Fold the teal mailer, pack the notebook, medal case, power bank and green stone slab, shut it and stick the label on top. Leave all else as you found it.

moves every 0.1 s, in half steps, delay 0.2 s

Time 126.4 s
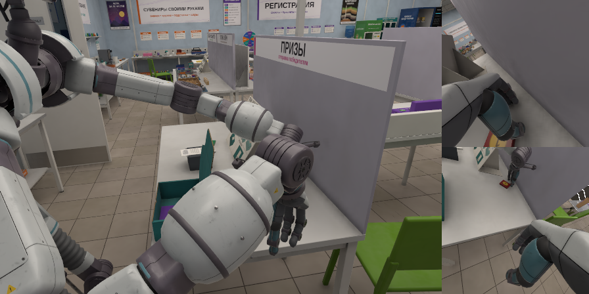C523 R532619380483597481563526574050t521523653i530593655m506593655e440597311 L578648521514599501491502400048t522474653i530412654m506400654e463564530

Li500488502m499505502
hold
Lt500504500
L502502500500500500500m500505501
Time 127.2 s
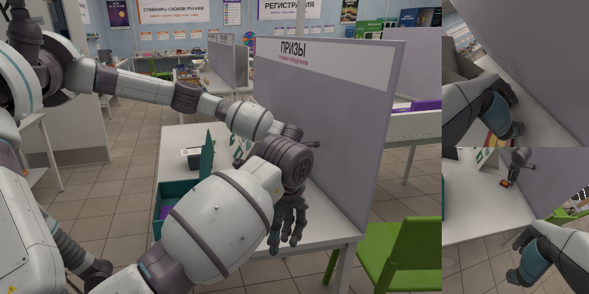C523 R532619380483597480563526574050t521523653i530593655m506593655e440597311 L578648521514599502491503400049t521477653i530407655m506408655e464564530

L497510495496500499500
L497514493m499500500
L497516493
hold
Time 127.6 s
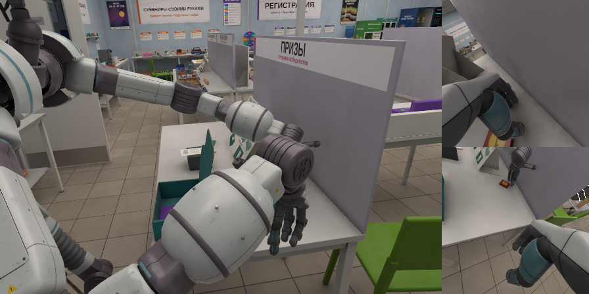C523 R532619380483597481563526574050t521523653i530593655m506593655e440597311 L578648521514599501491502400049t521477653i530407655m506408655e463564530

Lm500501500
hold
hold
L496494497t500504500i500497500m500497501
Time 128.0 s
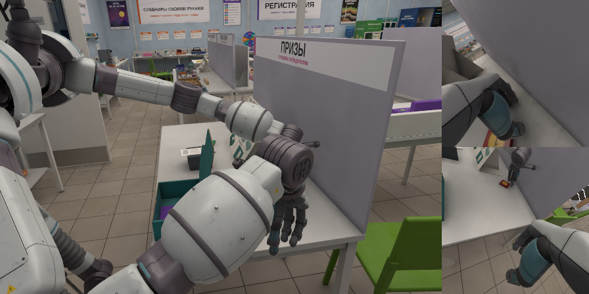C523 R532619380483597481563526574050t521523653i530593655m506593655e440597311 L578648521514599501491503400050t521477653i530407655m506407654e463564530

L497474495496500501500t500509500i500493500m499493501
L494448497498506502500t500511500i500490500m499488500
L489434494499514504500t500511500i500489500m500489500e491460545
L471440484502534511500t500510500i500489500m500490500
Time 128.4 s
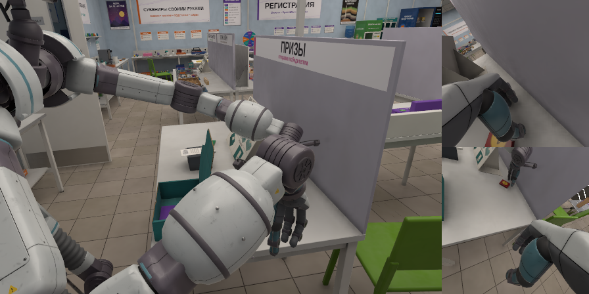C523 R532619380483597481563526574050t521523653i530593655m506593655e440597311 L578645520514599500491501400061t521483653i530402655m505402655e463563532

L454452475503552517500t500509500i500491500m501491500
L443462470504564519500
L447466471504562519500e468462571
L463478481504542513500e479470543
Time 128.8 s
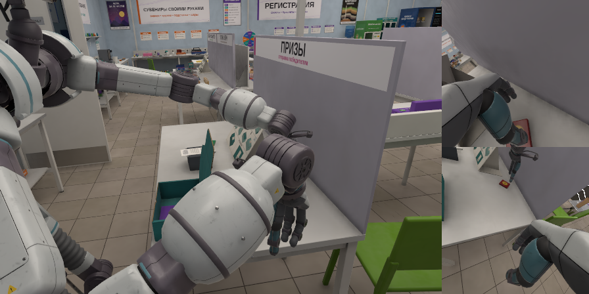C523 R532619380483597481563526574050t521523653i530593655m506593655e440597311 L571634516506600500465502406087t521495653i530388655m506388655e460556543

hold
L498500498
hold
hold
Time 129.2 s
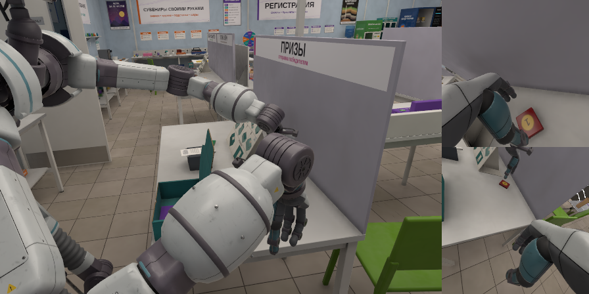C523 R532619380483597481563526574050t521523653i530593655m506593655e440597311 L564630513499600502443501418090t521497653i530387655m506387655e455550553

hold
hold
hold
L500500498
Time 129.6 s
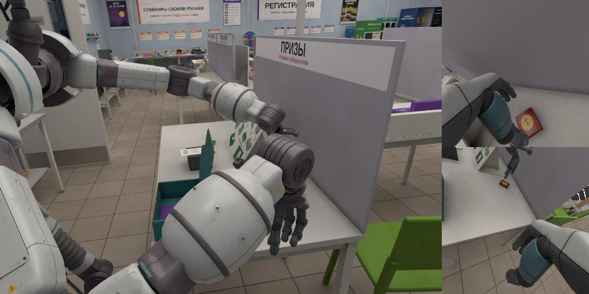C523 R532619380483597481563526574050t521523653i530593655m506593655e440597311 L564630513499600502443501418090t521497653i530387655m506387655e455550553

hold
hold
hold
L493540503500496500500
L491578504500492500500
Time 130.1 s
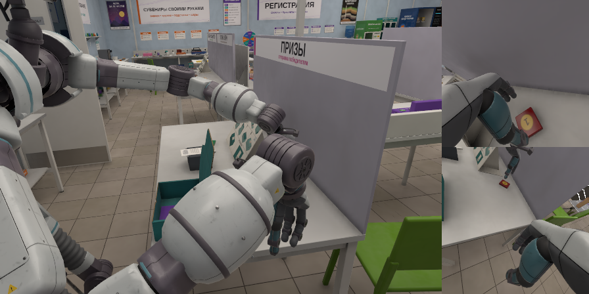C523 R532619380483597481563526574050t521523653i530593655m506593655e440597311 L564630513499600502443501418090t521497653i530387655m506387655e455550553

L491596502e500546480
L498574502e503534482
L500552500500500500500e503522486
L496540499
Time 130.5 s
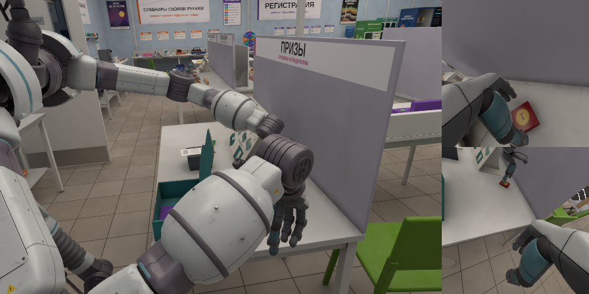C523 R532619380483597480563526574050t521523653i530593655m506593655e440597311 L563643514499600501446501416090t521497653i530387655m506386655e455558550

L500518500
Li500499500
hold
Lm499500500
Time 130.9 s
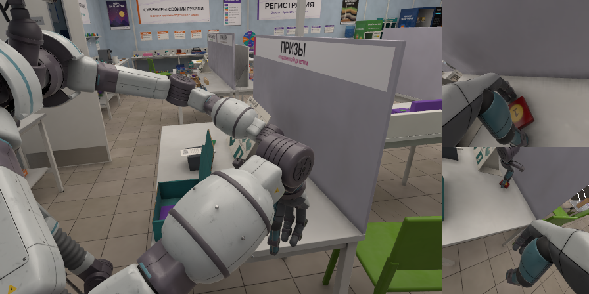C523 R532619380483597481563526574050t521523653i530593655m506593655e440597311 L563649513499600502446501416090t521497653i530388655m506387654e455560548

hold
Lt500496500i500502500m500504500
Lt500492500i500506500m500507500
Lt500489500i500510500m500510500
Lt500487500i500512500m500511500
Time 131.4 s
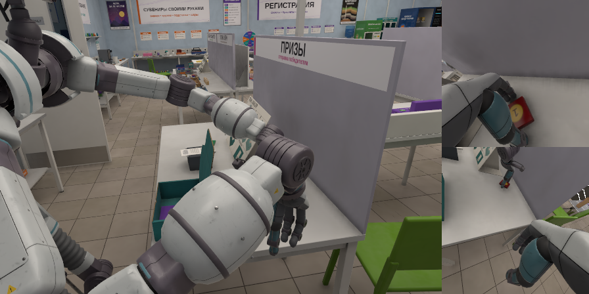C523 R532619380483597481563526574050t521523653i530593655m506593655e440597311 L563649513499600502446501416089t521497653i530388655m506388654e455560548

Lt501487500i500512500m500511500
Lt501488500i500512500m500510500
Lt501500500i501500500m500499500
Lt501493500i500502500m500501499
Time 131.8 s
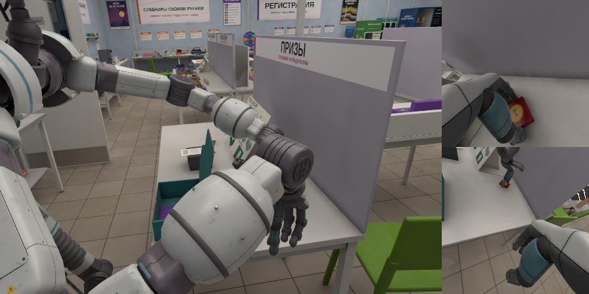C523 R532619380483597481563526574050t521523653i530593655m506593655e440597311 L563649514499600502446501416068t521487653i529397655m506400655e455560549

Lt501485499i500506500m500504499
Lt501481499i500509500m500507499
hold
Lt501481498i500512499m501511499
Li500513499
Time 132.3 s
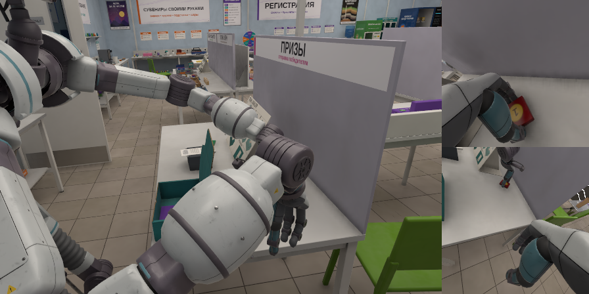C523 R532619380483597481563526574050t521523653i530593655m506593655e440597311 L563649513499600502446501416065t521484653i529398655m505399654e455560549

Lt500481498
hold
L498508500
L498496500
L498480500
L500450502
L500422502e500460518
L498404500e500450522
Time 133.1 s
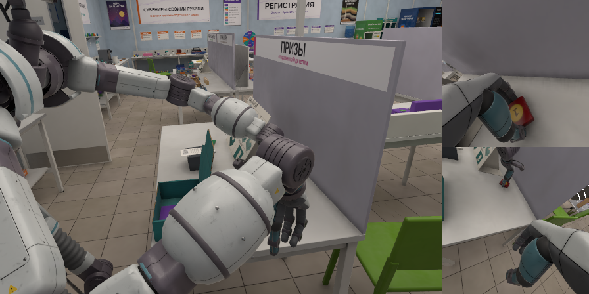C523 R532619380483597480563526574050t521523653i530593655m506593655e440597311 L563646513499600502446501416065t521485653i530400655m506400655e455558550

L494396499e497446524
L490388498e495444526
L488376498e495440526
L488370498e495440524
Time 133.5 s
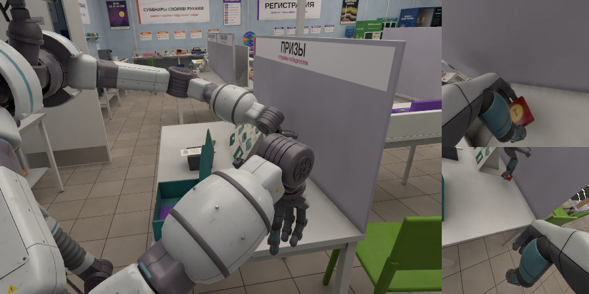C523 R532619380483597481563526574050t521523653i530593655m506593655e440597311 L562630514499600502446501416065t521485653i530400655m506400655e455551554

L486372497e494440521
L487370495e495440517
L480372496e493440517
L460382494e485446524
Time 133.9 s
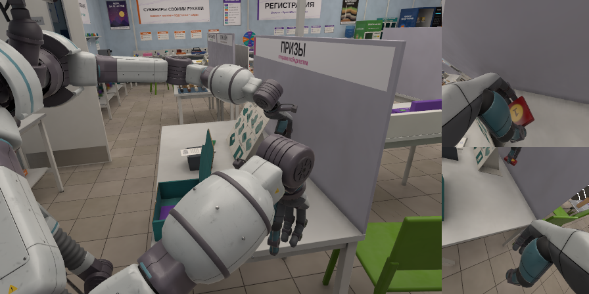C523 R532619380483597481563526574050t521523653i530593655m506593655e440597311 L560605513499600501446501416065t521485653i530400655m506400655e453539559

L439394490e475450532
L413414487e468462539
L403434483e463472542
L431464490
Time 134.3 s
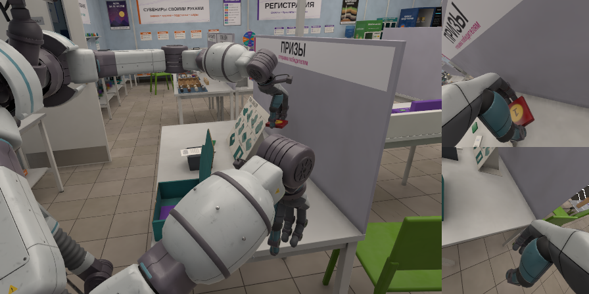C523 R532619380483597481563526574050t521523653i530593655m506593655e440597311 L550578511499600502446501416065t521485653i530400655m506400655e448526566

L472486497
hold
hold
hold
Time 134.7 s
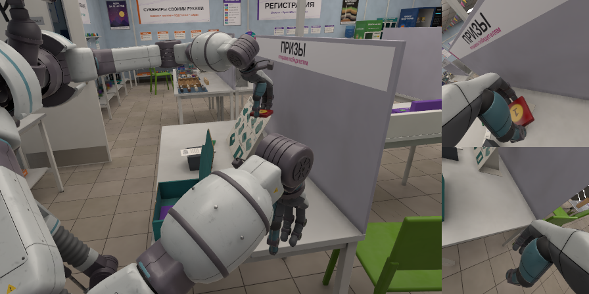C523 R532619380483597481563526574050t521523653i530593655m506593655e440597311 L538572510499600502446501416065t521485653i530400655m506400655e445524570

hold
B493502500
L498500500 B481505500
B467508500
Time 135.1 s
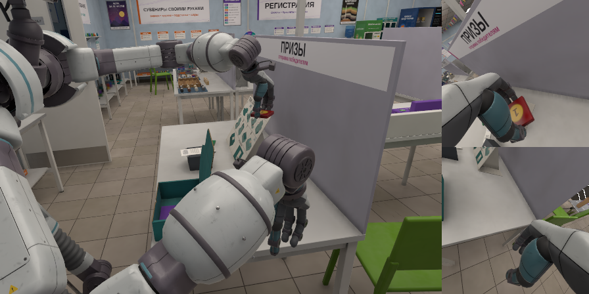C523 R532619380483597481563526574050t521523653i530593655m506593655e440597311 L538572510499600502446501416065t521485653i530400655m506400655e445524570

B455511500
B445514500
B438516500
B435516500
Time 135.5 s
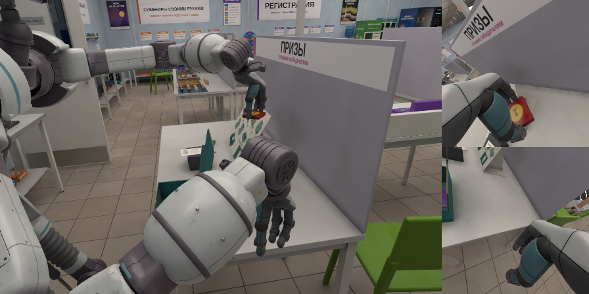C523 R522620381483597481562526574050t521523653i530593655m506593655e428597312 L528573511498600502446500416065t521485653i530400655m506400655e434524571

B435516500
B439515500
B445514500
B455511501
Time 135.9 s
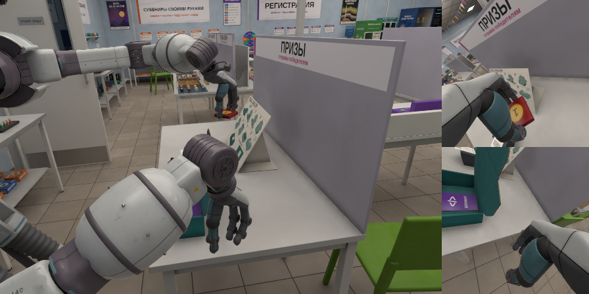C523 R494619384483597480563526574050t521523653i530593655m506593655e402597314 L500572513499600501446500416065t521485653i530400655m506400655e407524573

B467508501
B480505500
hold
Lt499480498i500511499m500510498
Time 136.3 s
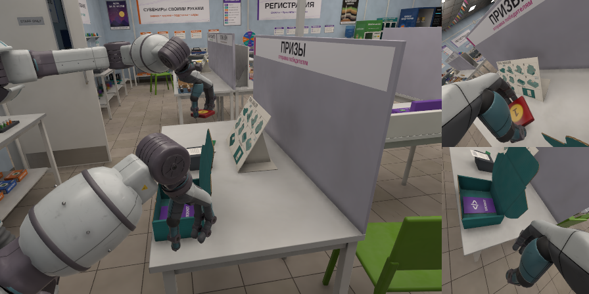C523 R474618386484597480563525574050t521523653i530593655m506593655e382597316 L479571515499600501446501416065t521485653i530400655m506400655e387524575

hold
hold
hold
hold
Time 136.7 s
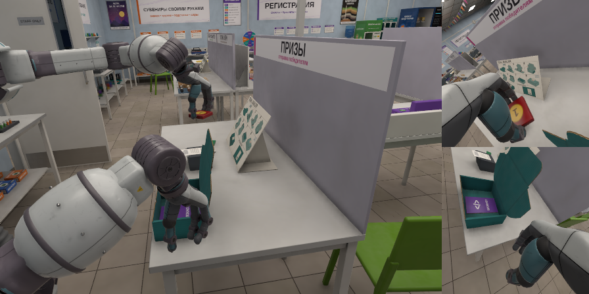C523 R473620385483597480563526574050t521523653i530593655m506593655e380597316 L479572515498600501446500416065t520485653i530400655m506400655e386524575

hold
hold
hold
hold
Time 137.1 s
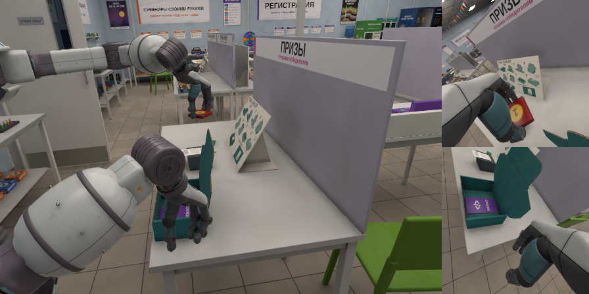C523 R472619386483597480563526574050t521523653i530593655m506593655e380597316 L478572515499600501446501416065t520485653i530400655m506400655e386524575

L469508471502528500500
L437518445502558498500
L418526429502574498500e452508546
L418526429502574498500e453506542
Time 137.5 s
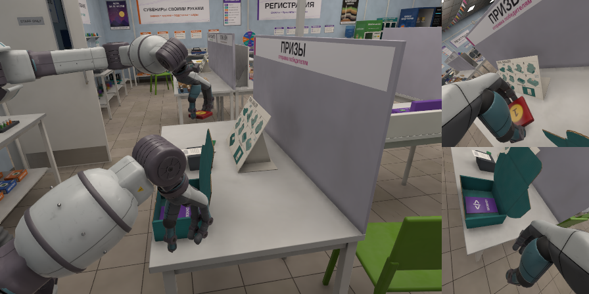C523 R473619385483597481563526574050t521523653i530593655m506593655e380597316 L475573511498600503436501423065t520485653i530400655m506400655e383525578

L422526428502574500500t501480497e458506537
L427530427502574500500e459512535
L434536430502574500500e464516530
L442538432502574500500e469518524
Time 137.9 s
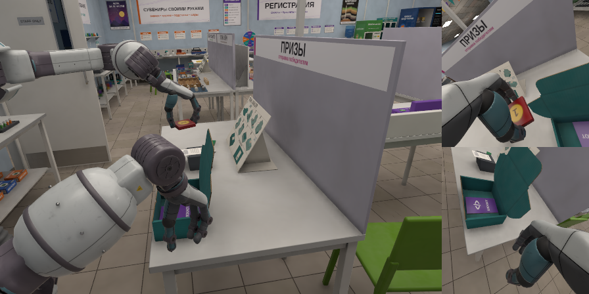C523 R472619386483597481563526574050t521523653i530593655m506593655e380597316 L461578499501600506409504458065t520485653i530400655m506400655e376526584

L454550434502574502500e476524520
L468552437500576500500e481524513
L481558439500576500500e488522508
L489568441500574500500e498524500
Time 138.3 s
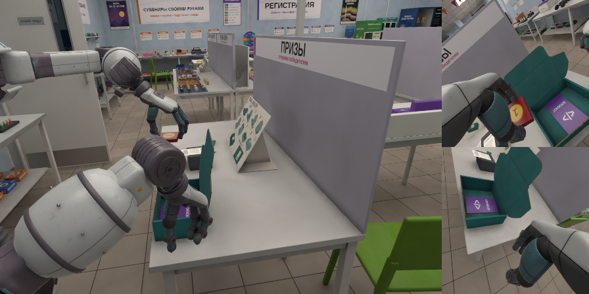C523 R472619386483597481563526574050t521523653i530593655m506593655e380597316 L450586485504600508400504508065t520485653i530400655m506400655e371529588

L501572443500574500500e510522492
L511578445500574500500e524518480
L517582446502574500500
L521580447502574498500
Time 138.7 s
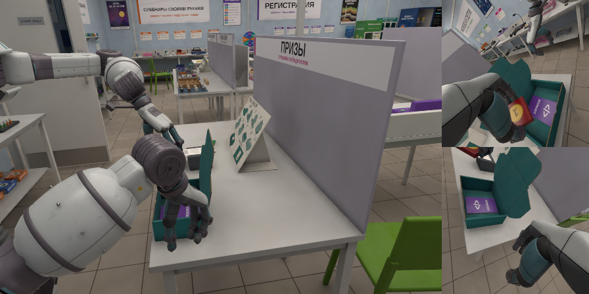C523 R473619386483597480563526574050t521523653i530593655m506593655e380597316 L448599474508599507417503556065t520485653i530400655m506400655e371533588

L520578449500570498500e552502451
L519576453500566500500e555504448
L515550464500546500500t502480498m500510497e541506459
L505526483500522500500e520512480
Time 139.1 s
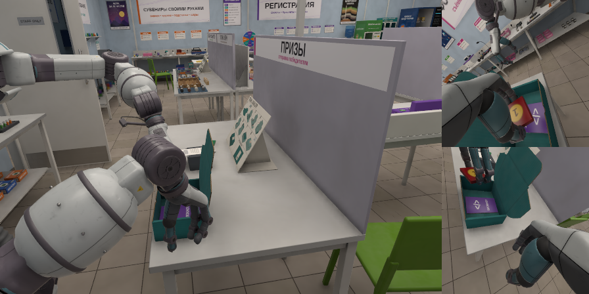C523 R473619386483597480563526574050t521523653i530593655m506593655e380597316 L451615463511599505455501589065t520485653i530400655m506400655e380536580

Le503502496
hold
hold
L516534501498498508500
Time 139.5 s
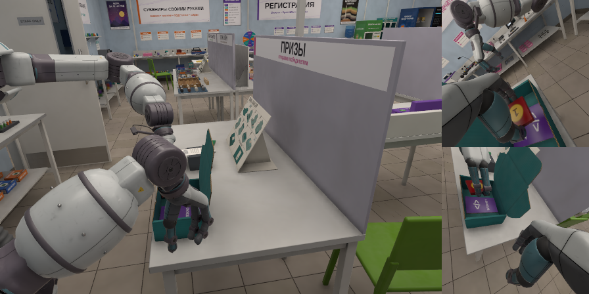C523 R473619386483597480563526574050t521523653i530593655m506593655e380597316 L453622458512599503475500597065t521485653i530400655m506401654e385537575

L531568500495498513500
L526586501495500513500e518554471
L514578501498500510500e511544478
L504564501499500506500e507536483
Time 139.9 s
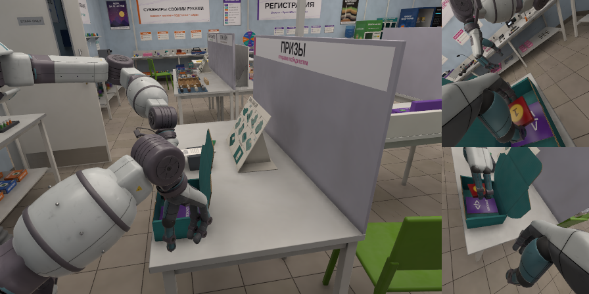C523 R472619385483597480563526574050t521523653i530593655m506593655e380597316 L455628458508600502474500597065t522485653i530400655m506401654e386541572

L498556500e503534486
L500544502e500526492
L500530500500500500500e501516494
L500516500
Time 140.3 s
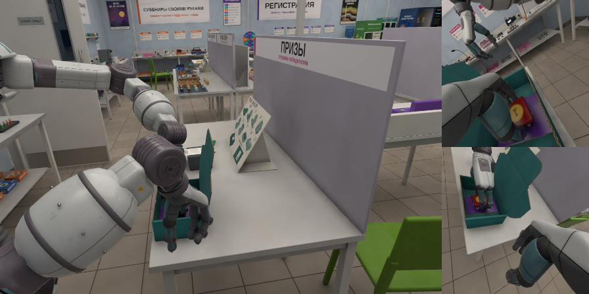C523 R472619386483597480563526574050t521523653i530593655m506593655e380597316 L457643459502600500474500597065t522485653i530400655m506401654e388551568

hold
hold
hold
hold
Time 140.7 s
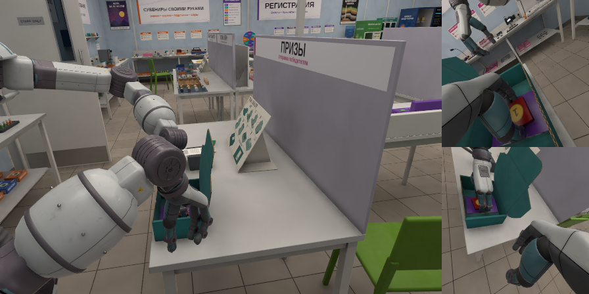C523 R473619386483597480563526574050t521523653i530593655m506593655e380597316 L457646459502600500474500597065t521485653i530400655m506401654e388552568

L500504498t500490499i500505499m500505499
L500506498t499500500i500501500m500501500
Lt500501500i500499500m500499500
L500502502
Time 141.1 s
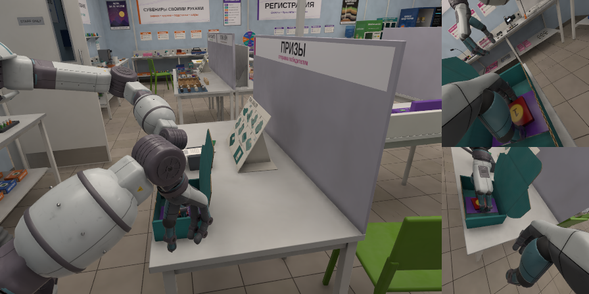C523 R473619386483597480563526574050t521523653i530593655m506593655e380597316 L457646458502600500474500597067t521487653i530400654m506400654e388552568

L498490502t501500500i500498500m500499500
L498474500i500498500m500499500
L494442499500500498500t500504500i500495500m500495500
L490414500501502496500t500507500i500492500m500491500e494446521
L486392508502504490500t500508500i500491500m500490500e488430530
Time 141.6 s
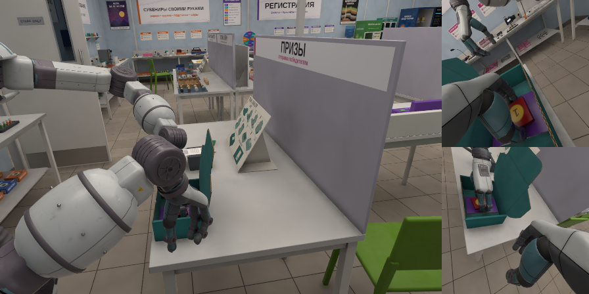C523 R473619386483597480563526574050t521523653i530593655m506593655e380597316 L457644459502600500474500597069t522488653i530398654m505399654e388551568

L486388520505504487500e479428537
L496404550504500491500e462444548
L511418580501496496500e451458552
L519434600500492502500e447470553
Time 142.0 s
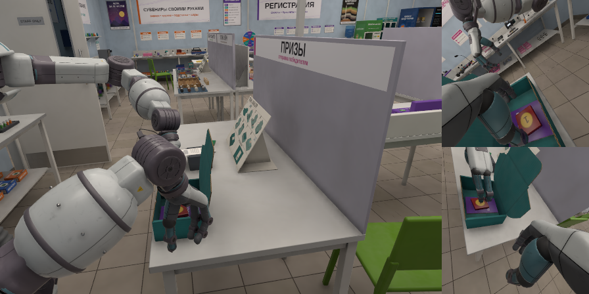C523 R473619385483597481563526574050t521523653i530593655m506593655e380597316 L454622461510600502476500597088t522496653i530388655m505388654e383536576

L522438604499492504500e445476550
L522438604499492504500e449478543
L523434602500492502500e450476539
L521436602500492502500e452478535
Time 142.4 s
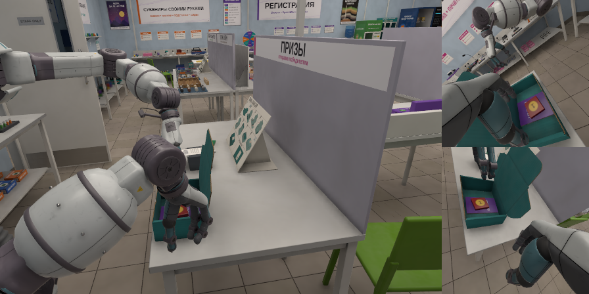C523 R472620386483597481563526574050t521523653i530593655m506593655e380597316 L457610478509600502472500596088t522496653i530388655m505388654e375532585

L522440604500492502500e455482532
L524446607499490504500e458484528
L523452611499490504500e460486525
L522466614502490502500e463492521
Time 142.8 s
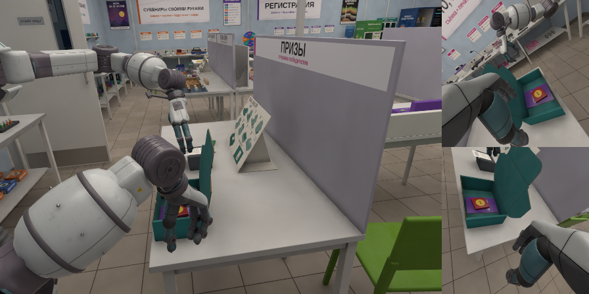C523 R472619385483597481563526574050t521523653i530593655m506593655e380597316 L461597499508600502467501594088t522496653i530388655m505388654e365528592

L524478617502492502500e468496518
L526494617500490502500e473502515
L526512619500490502500e482508511
L524526617502490502500e482514509
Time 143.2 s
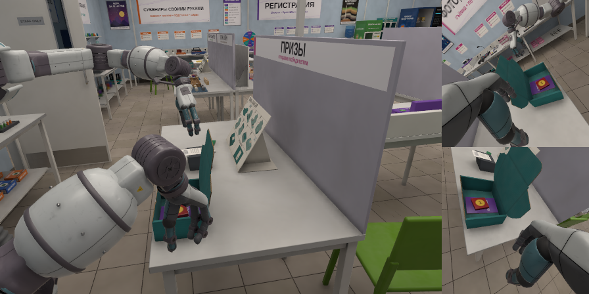C523 R473619386483597481563526574050t521523653i530593655m506593655e380597316 L466589521507600502461501592088t522496653i530388655m505388654e357526597

L522536614502492502500e491516504
L520552608500492502500e498522502
L520560604500492502500
L519568600502492500500
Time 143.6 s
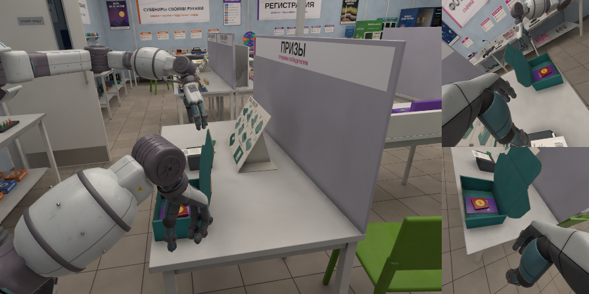C523 R473619386483597481563526574050t521523653i530593655m506593655e380597316 L471593545505600501455501589088t522496653i530388655m505388654e353529599

L520572598502492500500
L520574596502492500500e516530489
L520572596500492502500e526530483
L518572597502492502500e529532479
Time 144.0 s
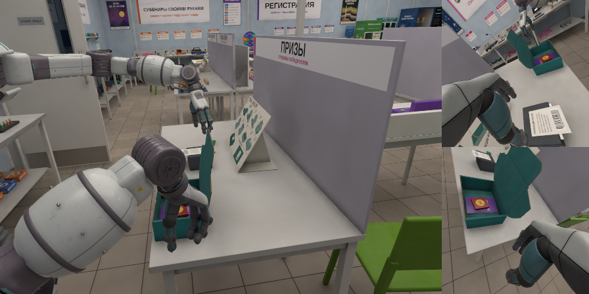C523 R473619386483597480563526574050t521523653i530593655m506593655e380597316 L475606565504600501451501587088t522496653i530388655m505388654e354535598

L518572597502492500500e533538476
L520574598502492500500e543542468
L517570589502492500500e548542463
L513544558502494500500
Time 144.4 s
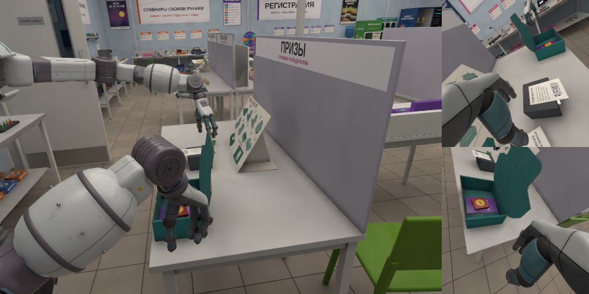C523 R473619386483597480563526574050t521523653i530593655m506593655e380597316 L479620585502600500446501584088t522496653i530388655m505388654e360542594

L506516522
hold
hold
hold
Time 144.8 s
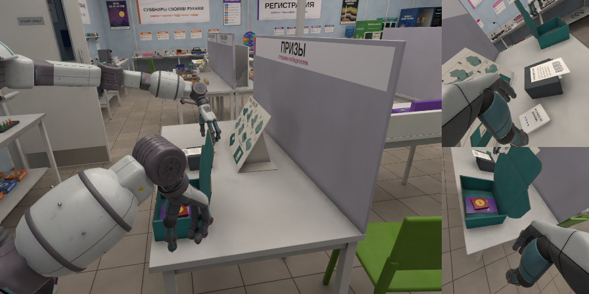C523 R473619386483597480563526574050t521523653i530593655m506593655e380597316 L482630598502600500443501582088t522496653i530388655m505388654e367548588

hold
L502502500
L504502501
hold
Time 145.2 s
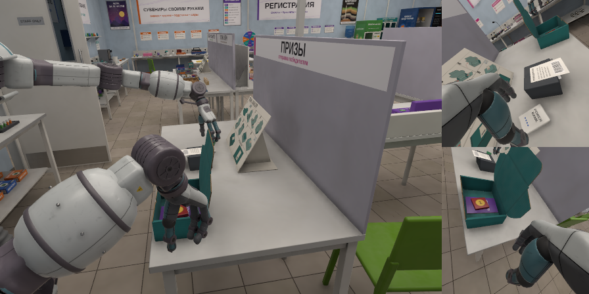C523 R473619386483597480563526574050t521523653i530593655m506593655e380597316 L481630597502600501443500582088t522496653i530388655m505388654e367548589

hold
hold
L498540500t500497500i500502500m500502500
L498578500t500495500i500505500m500505500
